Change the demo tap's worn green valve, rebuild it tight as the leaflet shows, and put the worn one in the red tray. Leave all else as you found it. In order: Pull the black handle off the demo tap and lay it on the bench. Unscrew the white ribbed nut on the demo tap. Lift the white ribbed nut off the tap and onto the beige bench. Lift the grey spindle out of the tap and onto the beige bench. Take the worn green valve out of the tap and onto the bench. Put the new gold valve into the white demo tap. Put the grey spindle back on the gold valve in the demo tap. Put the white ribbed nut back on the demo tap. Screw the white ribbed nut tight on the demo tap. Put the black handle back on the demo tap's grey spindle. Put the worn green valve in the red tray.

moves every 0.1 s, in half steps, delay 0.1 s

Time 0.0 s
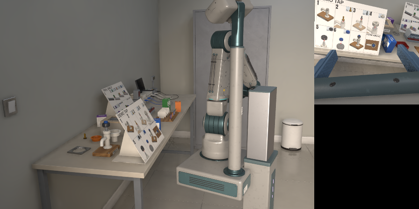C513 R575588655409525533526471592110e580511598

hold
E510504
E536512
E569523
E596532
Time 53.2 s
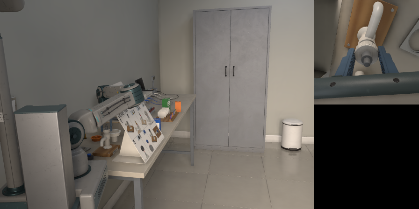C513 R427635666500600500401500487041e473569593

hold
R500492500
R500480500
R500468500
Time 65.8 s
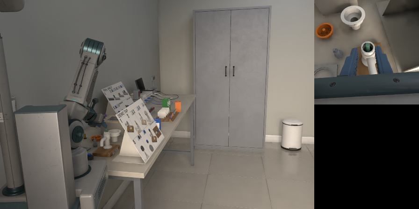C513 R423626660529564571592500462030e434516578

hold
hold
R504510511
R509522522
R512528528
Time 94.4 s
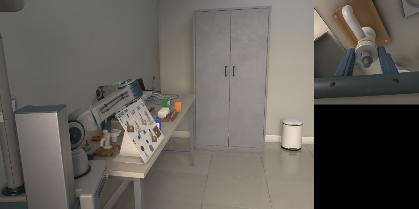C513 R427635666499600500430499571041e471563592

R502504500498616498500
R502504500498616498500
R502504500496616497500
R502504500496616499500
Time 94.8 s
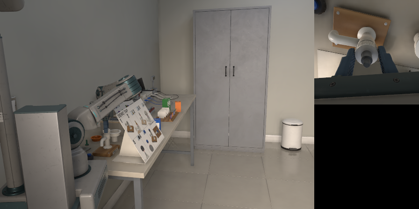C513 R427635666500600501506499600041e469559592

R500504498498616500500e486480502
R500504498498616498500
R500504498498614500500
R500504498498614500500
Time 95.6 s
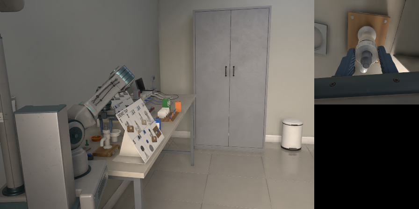C513 R427636666500600500599500484041e462548592

R500502500498614498500
R500502500498614498500
R500502500498614500500
R502502500498614498500e473480502
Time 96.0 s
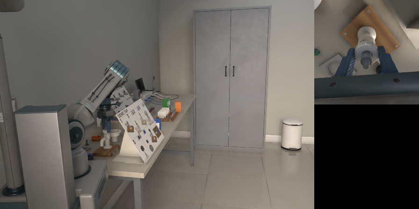C513 R427636666499600501554501416041e456542592

R502502500498614498500
R500502500498614500500
R500502500496612499500
R500500500496602499500
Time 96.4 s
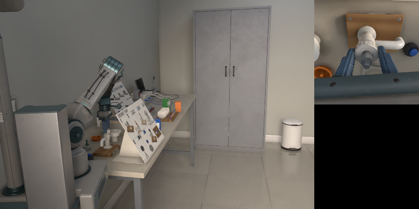C513 R427636666500600501475501403041e451537592

R500500500498584500500
R500500500498550500500
hold
hold
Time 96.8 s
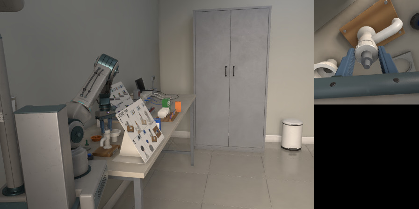C513 R427636666500600501431500427041e445534592

hold
R502500500498500500514
R502500500500500500509
R500500500500500502500
hold
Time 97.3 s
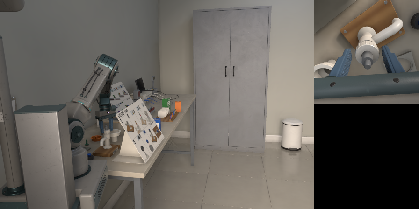C513 R427636666500600500431501427052e445534592

R500500500500482500500
R500500500500450500500
R500500500500420500500
R500500500500400500500
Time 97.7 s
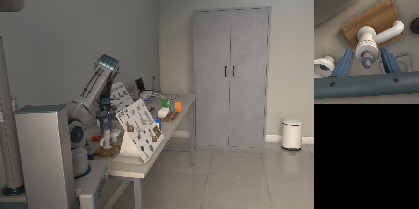C513 R427636666500600500444500417050e446535592

R500502500500390500500
R500500500500386502500
R500500500500386502500e538530500
R500500500502386502500
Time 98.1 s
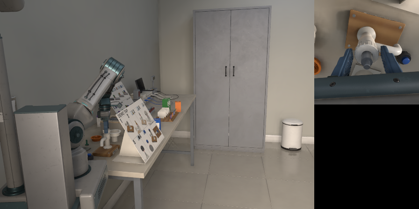C513 R427636666500600500518500402050e452539592

R500502500502386500500
R500500498502386500500
R498500500500386502500
R500500500500386502500
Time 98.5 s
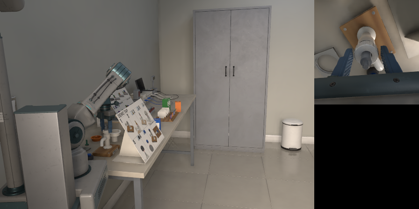C513 R427636666500600500585500447050e459545592

R500500500502386500500
R500500500502386500500
R500500498500386502500
R502500500500386502500e522532501
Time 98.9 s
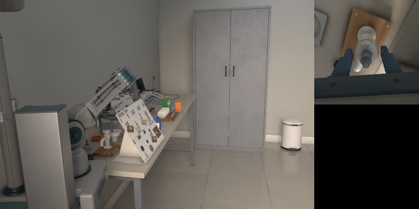C513 R427636666500600500596500527050e464550592

R500502500500386502500
R498500500502386500500
R500500500502386500500
R500500498500386502500
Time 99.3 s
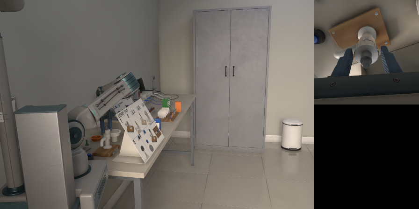C513 R427636666500600500544500590050e467556592

R500500500500386502500
R500500500500386502500e512528502
R498500500502386500500
R500500500502386500500
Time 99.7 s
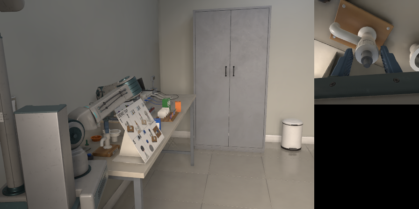C513 R427636666500600500463500593050e470561592

R500500500500386500500
R500500500500386502500e508526503
R500500500500394502500
R500500500500406500500
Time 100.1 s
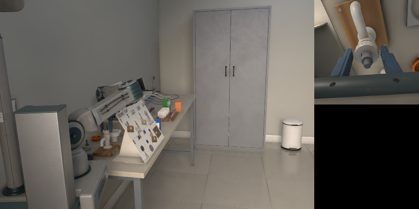C513 R427636666500600500406500535050e472566593

R498500500500432500500
R498500500500468500500
R502500500500492500500
hold
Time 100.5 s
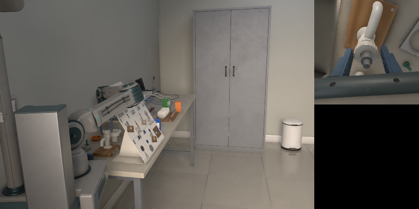C513 R427636666500600500401500487050e472568593

R500500500500500500480
hold
hold
hold
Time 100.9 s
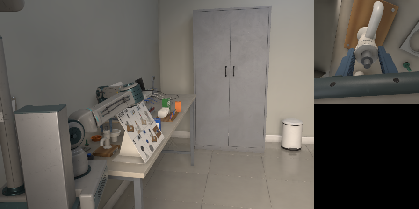C513 R427636666500600500401500487041e472568593

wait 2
R500500500500534500500
R500500500500570500500e498492500
R500500500500594498500
R500500500500606498500
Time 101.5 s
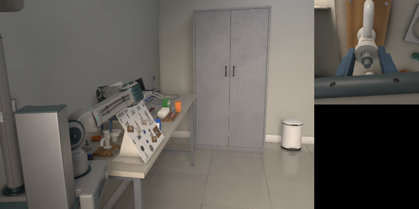C513 R427636666500600500402500519041e472567593

R500500500498612498500e494484499
R500500498498614498500
R500500498498614498500
R500500498498614498500
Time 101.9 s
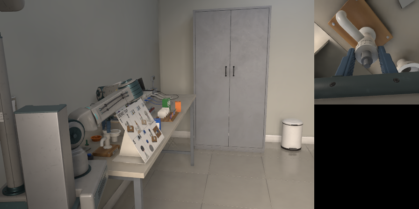C513 R427636666499600501447499585041e471563592

R500500498496614497500e488480500
R500502498496616497500
R500502498496616497500
R500502498496614497500
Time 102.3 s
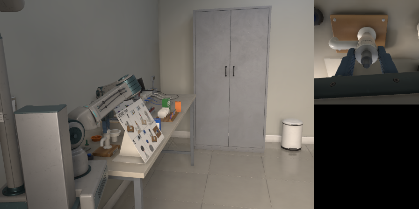C513 R427636666500600501527499596041e469558592

R500502498498614500500
R500500498498614500500e486480500
R500500498498614500500
R500500498498614500500
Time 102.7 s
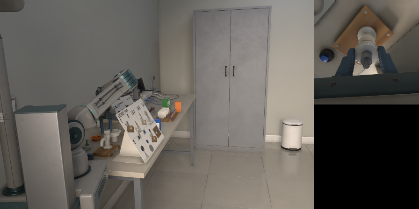C513 R427636666500600501589500545041e466553592

R500500498498614500500
R500500498498614500500
R500500498498614500500
R500500498498614500500e480480501
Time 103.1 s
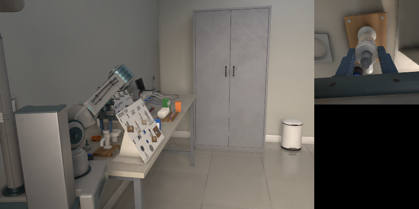C513 R427636666500600501593500464041e461547592

R500500498498614500500
R500500498498614500500
R500500498498616500500
R500500498498616500500
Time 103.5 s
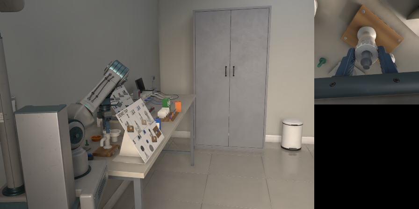C513 R427636666499600501536501407041e456542592

R500500498498614498500
R500500498496612497500
R500500498496600499500
R500500498498582500500
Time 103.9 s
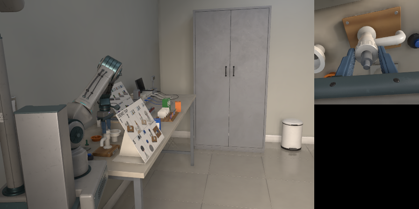C513 R427636666500600501456501410041e449536592

R500500498498550500500
hold
hold
hold
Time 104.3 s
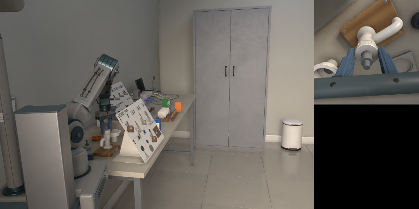C513 R427636666500600501431501427041e445534592

R502500500498500500514
R502500500498500500509
R500500500
hold
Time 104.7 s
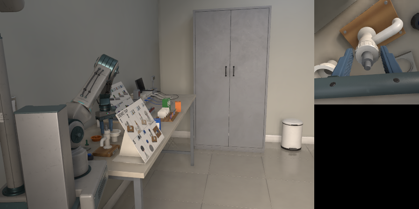C513 R427637666500600500431500428050e445535592

R498500500500482502500
R500500500500450502500e524512500
R502500500500420500500
R500500500502400500500
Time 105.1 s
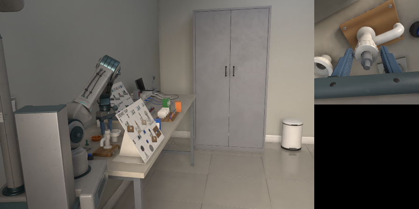C513 R427636666500600500450500413050e447536592

R498500500502390500500
R500500500500386502500
R500500500500386502500
R502500500500386500500
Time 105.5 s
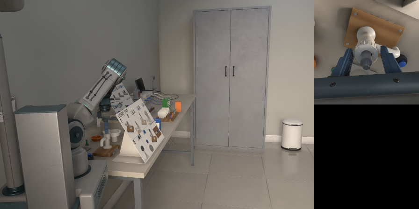C513 R427636666500600500528500404050e453540592

R500500500502386500500
R500500500502386502500e531530499
R500500500500386502500
R500500498500386500500
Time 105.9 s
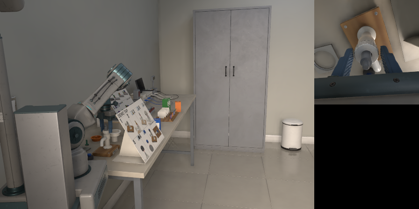C513 R427636666500600500590500456050e459545592

R498500500502386500500
R500500500502386502500
R500500500500386502500
R500500500500386502500e522532501
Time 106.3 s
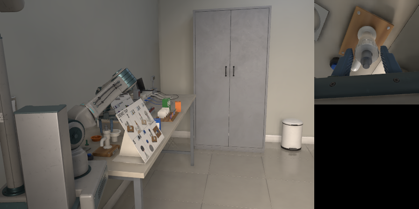C513 R427636666500600500593500537050e464551592

R498500500500386500500
R500502500502386500500
R500500500502386502500
R500500498500386502500
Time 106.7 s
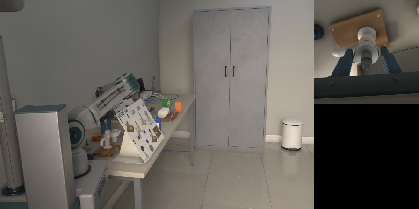C513 R427636666500600500535500594050e468557592

R500500500500386502500
R500502500500386500500e512528502
R500500500502386500500
R500500500500386502500
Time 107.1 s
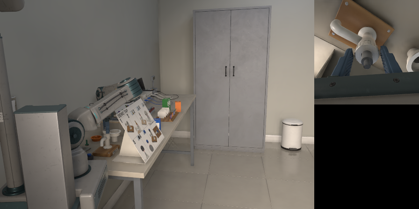C513 R427636666500600500454500589050e470562592

R500500500500386502500
R500500500500386500500
R500498500502392500500e506522503
R500500500500406500500
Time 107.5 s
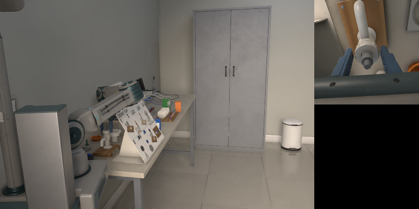C513 R427636666500600500404500526050e472566593

R500502500500434502500
R498500500500468500500
hold
hold
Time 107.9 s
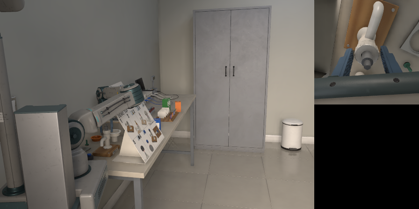C513 R427636666500600500401500487050e473569593

R500500500500500500480
hold
hold
hold
hold
